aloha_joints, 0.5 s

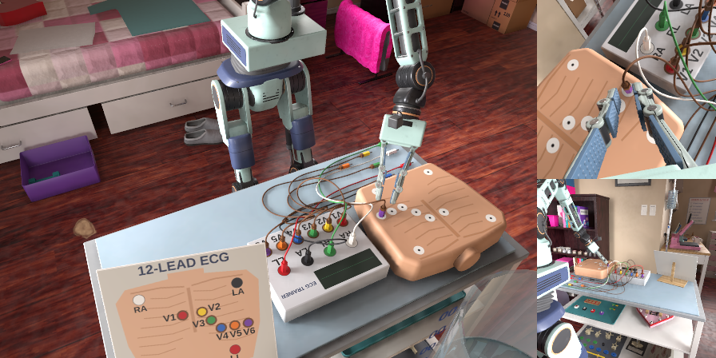R joints -25 51 -12 99 -65 27 122, 641 19 134, 44 -43 -79, -70 -71 0, 21. Torso joints 422. Base. Camera 1157 -542 860, -65 31 -69, 43 90 0
[-0.437, 0.895, -0.208, 1.725, -1.142, 0.468, 2.136, 0.15, 0.422, 0.000, 0.000, 0.000]

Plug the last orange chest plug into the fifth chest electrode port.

[-0.202, 0.658, 0.026, 1.833, -0.821, 0.518, 1.823, 0.15, 0.421, 0.000, 0.000, 0.000]
